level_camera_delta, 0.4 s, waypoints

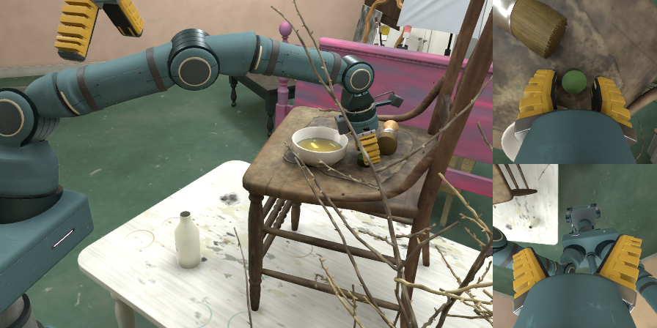R -193 170 615, 0 100 0, -37 0 -93, 87. L 279 506 930, 28 96 1, 4 0 -100, 51. Camera 1557, 0 50 87, 100 1 0

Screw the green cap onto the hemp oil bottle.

R500500500 L500511500500500500499
